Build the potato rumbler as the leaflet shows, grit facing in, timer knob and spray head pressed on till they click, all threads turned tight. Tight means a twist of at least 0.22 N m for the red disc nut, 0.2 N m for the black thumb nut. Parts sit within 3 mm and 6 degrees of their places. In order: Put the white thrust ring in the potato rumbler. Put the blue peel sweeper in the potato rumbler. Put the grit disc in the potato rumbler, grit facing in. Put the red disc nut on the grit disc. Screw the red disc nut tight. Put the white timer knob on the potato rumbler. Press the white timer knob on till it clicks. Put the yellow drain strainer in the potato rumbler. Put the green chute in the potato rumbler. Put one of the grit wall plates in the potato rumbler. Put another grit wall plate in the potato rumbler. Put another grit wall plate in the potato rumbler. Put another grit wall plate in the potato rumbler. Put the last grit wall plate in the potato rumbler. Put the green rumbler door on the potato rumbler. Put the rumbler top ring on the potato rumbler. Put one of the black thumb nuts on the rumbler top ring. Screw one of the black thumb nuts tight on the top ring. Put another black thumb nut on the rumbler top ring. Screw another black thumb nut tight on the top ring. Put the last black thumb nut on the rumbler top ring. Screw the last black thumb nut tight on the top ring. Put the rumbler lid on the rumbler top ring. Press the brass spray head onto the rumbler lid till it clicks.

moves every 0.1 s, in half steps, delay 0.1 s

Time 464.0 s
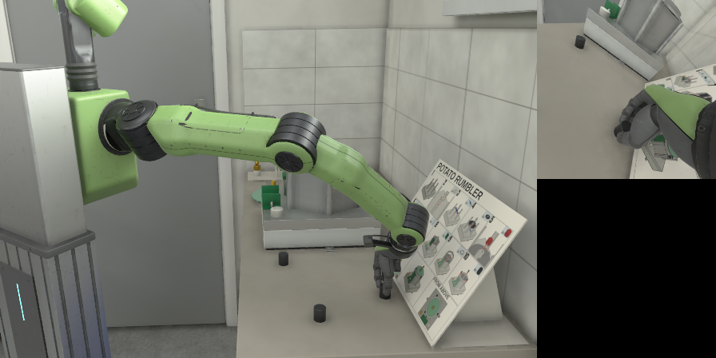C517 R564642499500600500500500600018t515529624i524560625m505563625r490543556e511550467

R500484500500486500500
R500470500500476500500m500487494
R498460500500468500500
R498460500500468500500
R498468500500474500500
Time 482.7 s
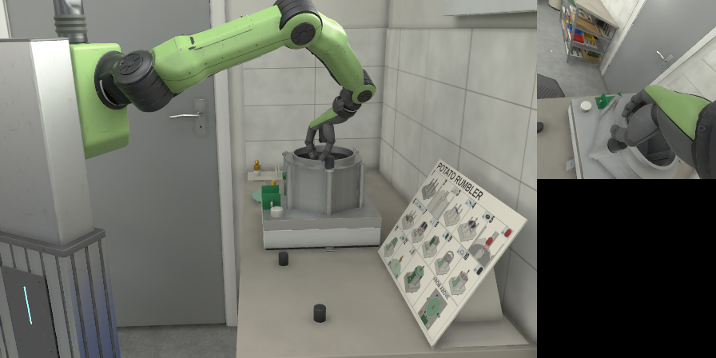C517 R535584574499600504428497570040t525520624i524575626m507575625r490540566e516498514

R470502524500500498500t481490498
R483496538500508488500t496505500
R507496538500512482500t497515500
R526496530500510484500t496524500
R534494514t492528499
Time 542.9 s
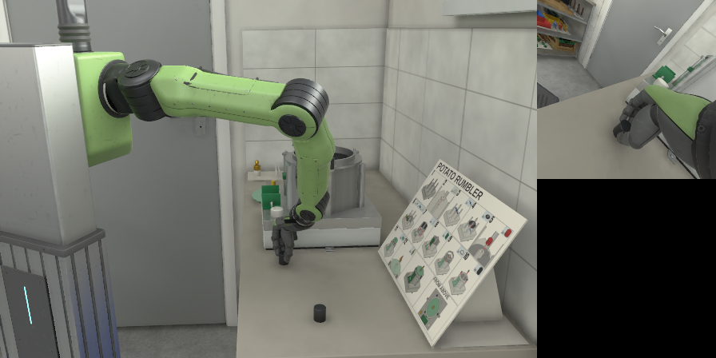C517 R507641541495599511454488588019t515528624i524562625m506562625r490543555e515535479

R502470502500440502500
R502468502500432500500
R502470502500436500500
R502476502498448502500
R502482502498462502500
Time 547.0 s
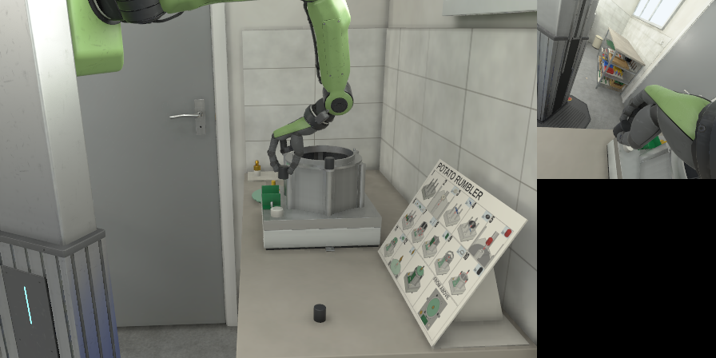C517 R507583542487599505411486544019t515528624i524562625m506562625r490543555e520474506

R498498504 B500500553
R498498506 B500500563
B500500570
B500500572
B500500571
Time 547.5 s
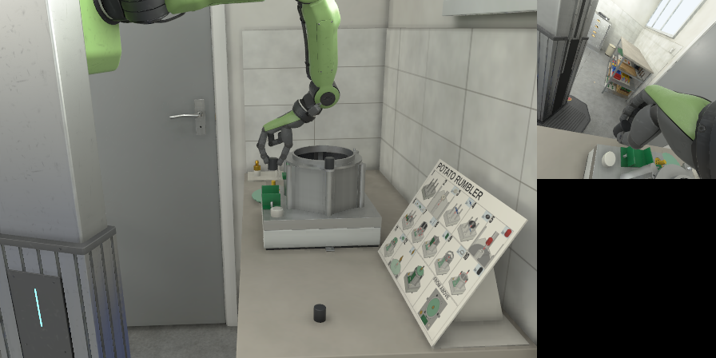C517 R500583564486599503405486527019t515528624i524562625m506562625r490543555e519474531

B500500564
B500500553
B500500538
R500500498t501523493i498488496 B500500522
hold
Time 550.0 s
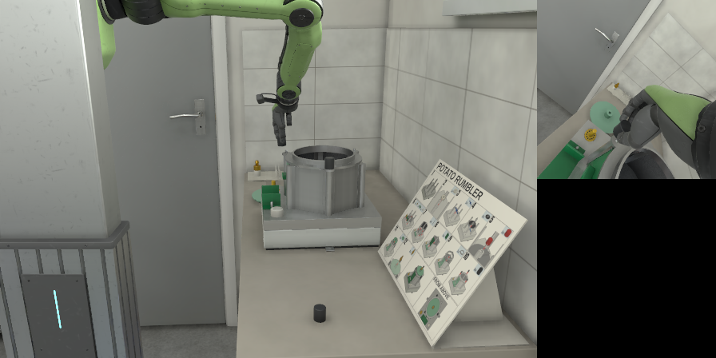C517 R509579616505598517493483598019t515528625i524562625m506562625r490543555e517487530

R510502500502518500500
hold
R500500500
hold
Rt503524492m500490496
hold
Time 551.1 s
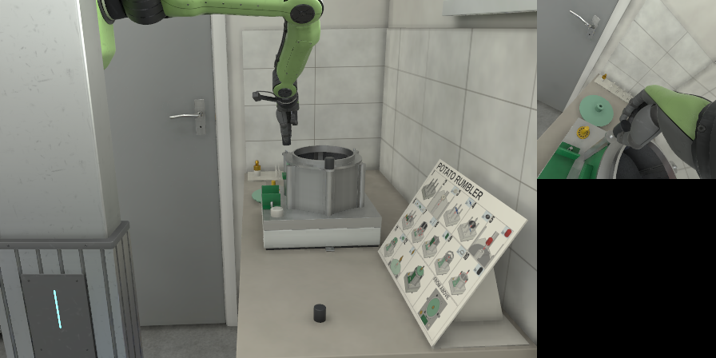C517 R511579616507599513508486599019t515528625i524562625m507562625r490543555e517483534

hold
hold
hold
hold
R498504502
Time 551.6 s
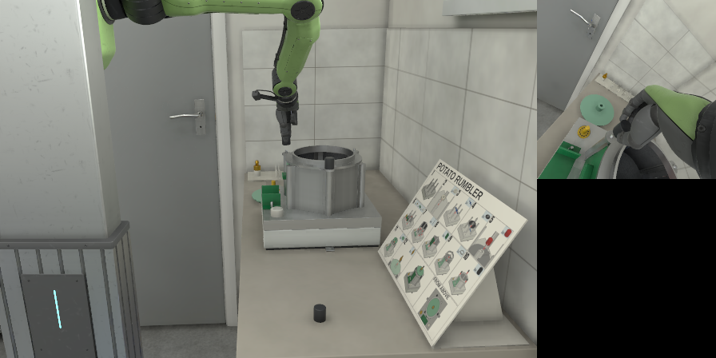C517 R511579616507599513508486599019t515528625i524562625m507562625r490543555e517483534

R500506502
R500506500
hold
hold
hold
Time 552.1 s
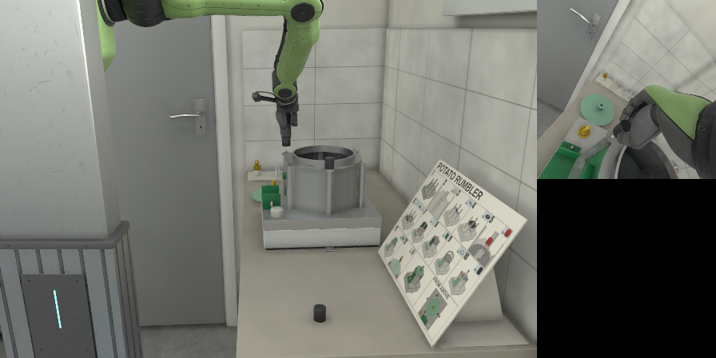C517 R511580616507599513508486599019t515528625i524562625m507562625r490543555e517484534

R498502502
R500512500e500514500
R500524500e500526498
R500528500e500530498
R500520502e500522500
hold
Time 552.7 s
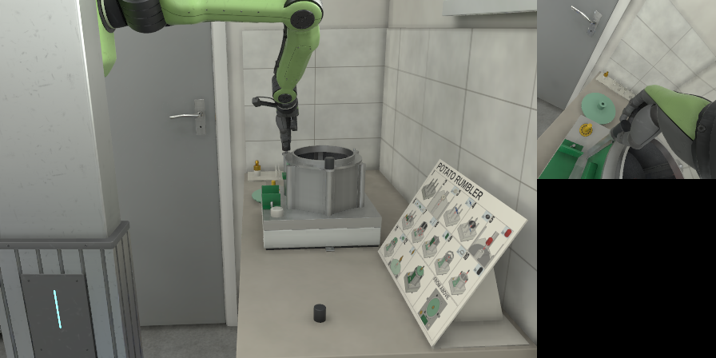C517 R512584616507599513508486599019t515528624i524562625m507562626r490543555e517489534

hold
R498502500
hold
hold
R500502498508516504500t506537483i496480492m499482491r500500501
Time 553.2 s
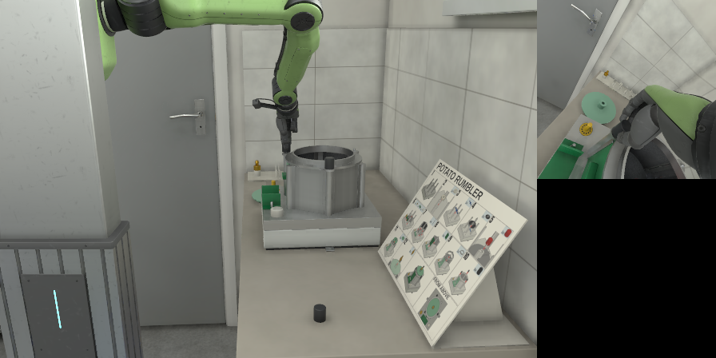C517 R512585616507599513508487599019t515528624i524562625m507562626r490543555e517489535

R500500496514532508500t509552468i495471486m498473485
R500500494520544502500t510554464i495470485m498472483
R500500496522550494500i496469484
R500500500516550488500t510552465i495468483m498471482
R500500504506548486500t509550466m499470481
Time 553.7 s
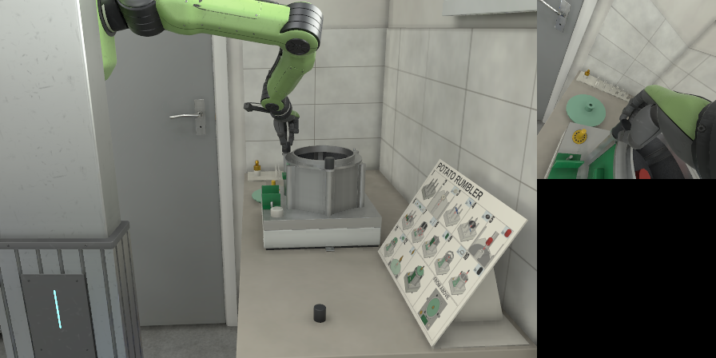C517 R511585616513596523539474588017t515532623i524564626m505563626r490543556e513512519

R500500508496548488500t508549467i495465482r500500499
R502498512490554496500
R506498514488566510500t507548469i495463481m499468480
R508498510490576520500
R508498508494570522500
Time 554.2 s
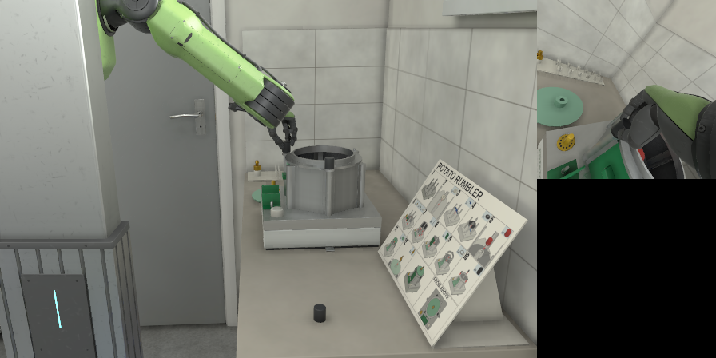C517 R511585616523597509572476565017t517532623i523565626m505563626r490543555e497542522

R508498504496552516500t504540479i496473488m500476487
R504500502500528510500t501516495i499491498m500492497
Rt500501499i499504501m500502501
R502500500500502500500t501500499i496508501m501504501
R504500498t501499499i499506500m501504500
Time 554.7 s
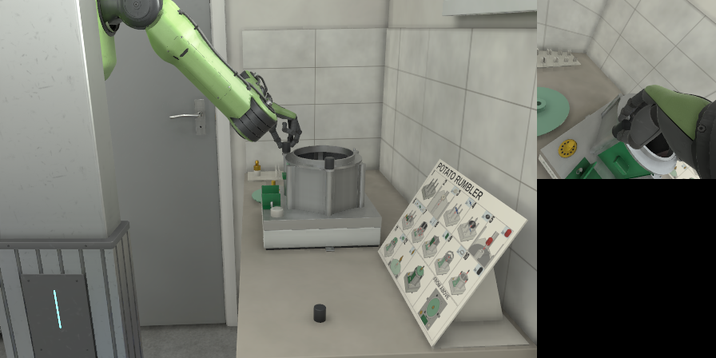C517 R511585617512599500594489533020t516529624i525564626m504563626r490543555e490550535

Rt500498499i499505500m501505500
Rt499490500i499511500m501511499r500498505
Rt499488501i499508500r500499505
Rt499491501m501506499r500500506
Rt499498501r500499506
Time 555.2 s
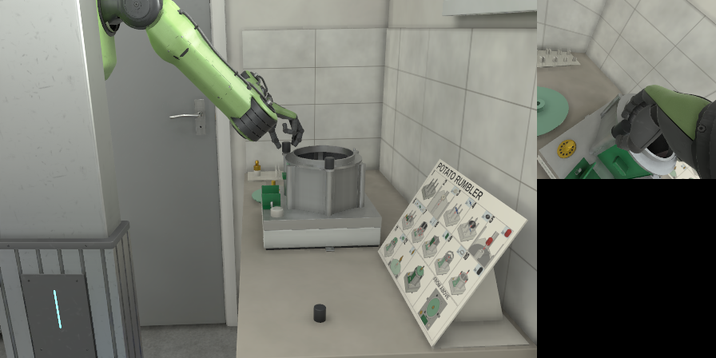C517 R512585617512599499594489533042t516518624i523575626m506575626r490542560e490550535

R500500500500498500500
R498500500500484494500r500499504
R498500498500464488500t500501500
R498500498504442480500r500500501
R498500496508428476500
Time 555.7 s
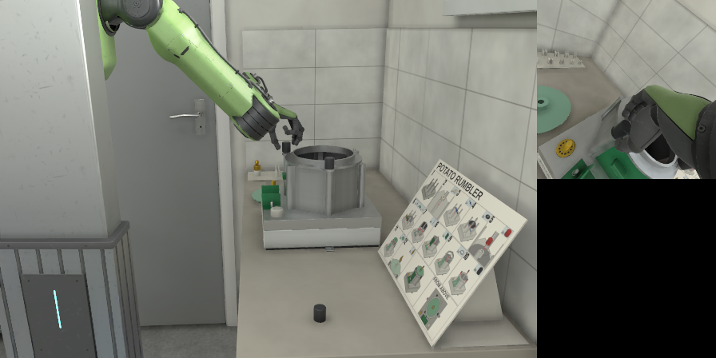C517 R512585617518598502586483549043t515518624i523576626m506576625r490541566e494546527

R498502494512430484500
R498502494514440496500
R500500496512448506500
R500500498504452512500
R500500500492452514500
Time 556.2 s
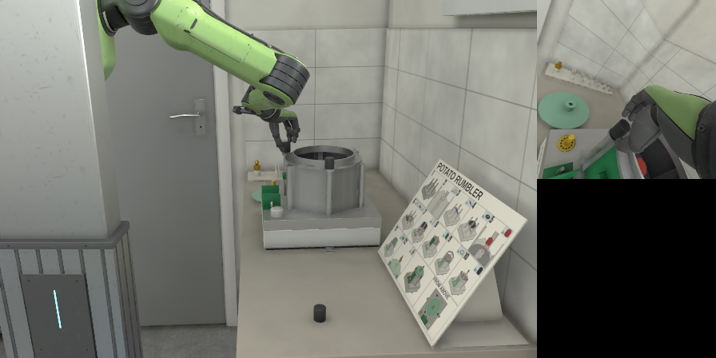C517 R512584616521595522549470582043t515518624i523576626m506576625r490541566e509523517

R500500502482450512500
R496500504478452504500
R496500506482458496500
R498494512498470496500
R500490516516484500500
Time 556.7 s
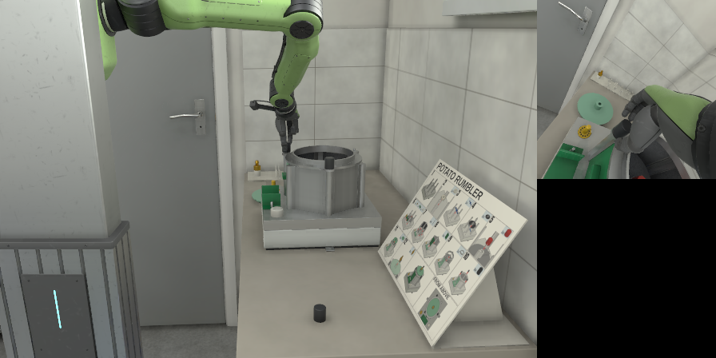C517 R511585617507599515509485598043t515518624i523576626m506576625r490541566e518492532

R490492520526496500500
R478494522528504498500
R486494532524512494500t501504500
R505496540520518492500t502508500
R526500532t500512499
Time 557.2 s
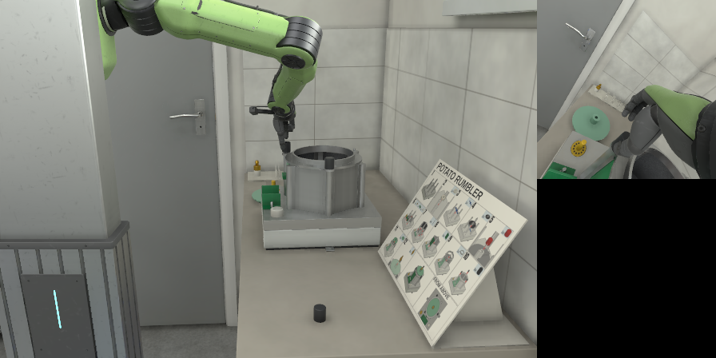C517 R509582623510593534510465593053t517508625i523576626m506576625r490541566e512515519

R542504513t496516499
R544506487492494502500t491513499
R532506470482486504500t488509499
R510508464478486504500t485499500
R486512470480490504500t484487502
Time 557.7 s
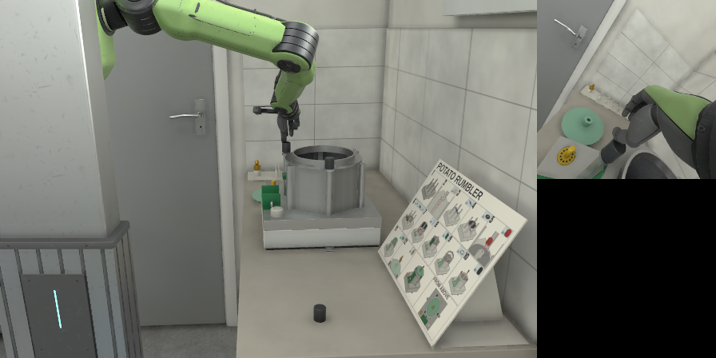C517 R514582624509594532509467594025t524536621i523576626m506576625r490541566e515508522

R468508486496496502500t487478504
R464500502512502498500t490468506
R482498512522512494500t496463506
R504500522520518492500t501461505
R526506516510514494500t503462504
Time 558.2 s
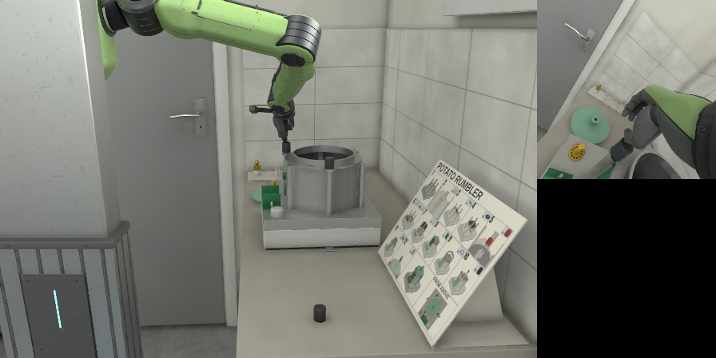C517 R509582624510593535510464593027t507533621i523576626m506576625r490541566e512515519

R542514501500504498500t505465502
R542520481488494504500t505467501
R528522466480488508500t504467500
R497522462478488508500t506466499
R470506472484492504500t506492499
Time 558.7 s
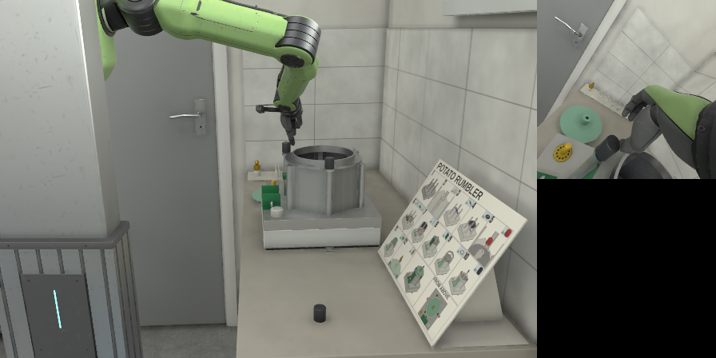C517 R516584622508595529507471595061t513500625i523576626m506576625r490541566e516502524

R458496495500498500500t501512501
R462494515514504498500t500522501
R486496528522512496500t499519500
R508496534520518492500
R512498524512514494500t498509500
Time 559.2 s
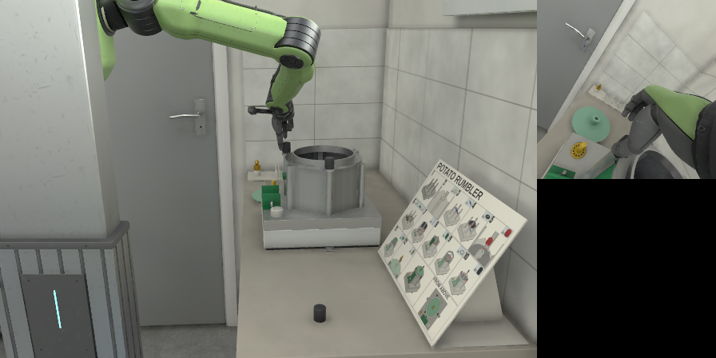C517 R509583623509594533509466594051t517510625i523576626m506576625r490541566e514511520

R510502514t494510500
Rt493509499
Rt493507499
R508502498t493505499
R522500498t492502499
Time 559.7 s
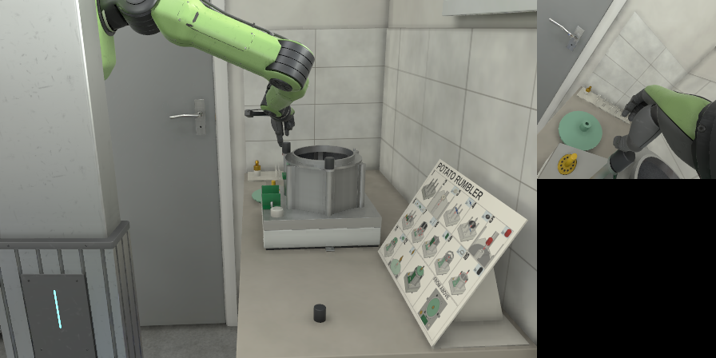C517 R510583627513592537514461591040t519521624i523576626m506576625r490541566e510520519

R540500493496496500500t491501499
R542504479488490502500t490498500
R530510466480486504500t489492501
R502512464478486506500t493486502
R474508472482490506500t498483502
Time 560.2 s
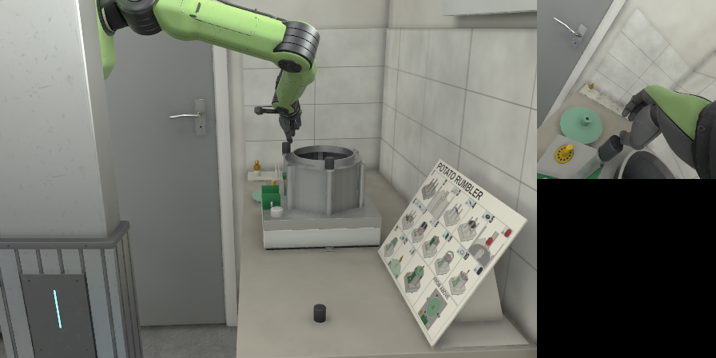C517 R516583622509595530508469595032t509529623i523576626m506576625r490541566e516504524

R458498495498496502500t502488501
R462494515514502498500t505493501
R482494528520510494500t508499501
R506496534520518492500t509506501
R526500528t508512500
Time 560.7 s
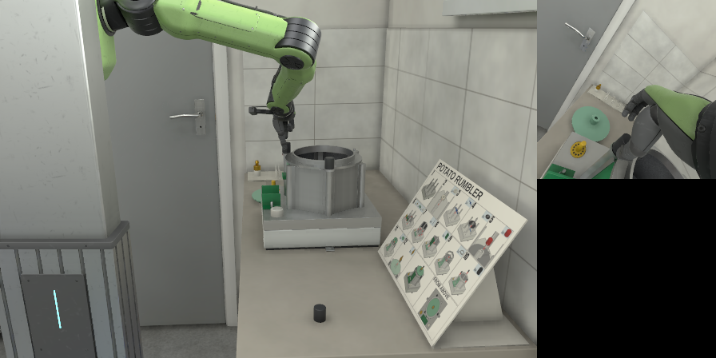C517 R509582623510593534510465593059t511502624i523576626m506576625r490541566e512515519

R540504515504502498500t504519500
R542506495492492502500t498523500
R534508478482486504500t493524499
R514508472478486504500t487522499
R494504478482490502500t484518498
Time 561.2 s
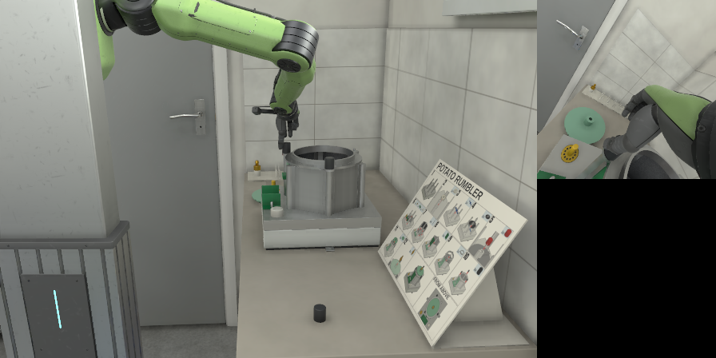C517 R513583622507595530508470595047t533514624i523576626m506576625r490541566e516504524

R480500496498496498500t482515498
R478496516514502496500t484512498
R490494530522512494500t483511497
R513494538520518490500t486510497
R532498528t486507497
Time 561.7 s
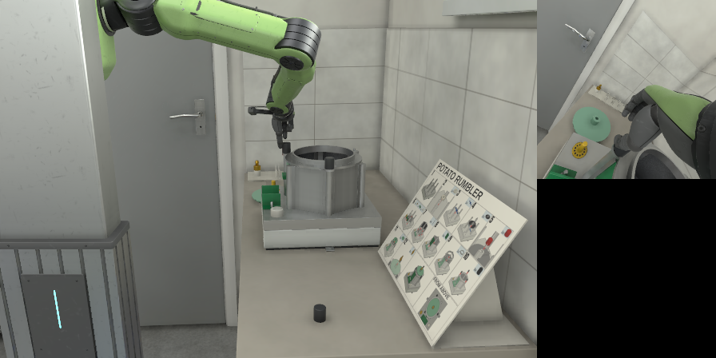C517 R508583623509593535511464593036t517525624i523576626m506576625r490541566e512516519

R548502509502502496500t487503498
R542506483490492502500t494495500
R520504468482486506500t504491503
R490502470478486506500t509490503
R468500480482490504500t510492502
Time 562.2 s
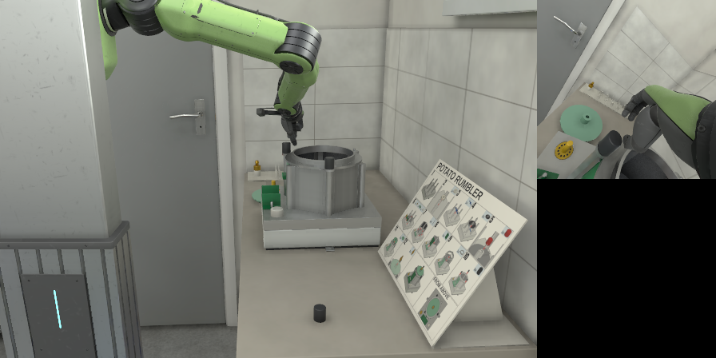C517 R516584621508595530508470595036t507525623i523576626m506576625r490541566e516503524

R460498499498496502500t507495501
R460496515514502500500t510497501
R478494526522512496500t513503501
R498494536522518492500t514509501
R522498534t508514500
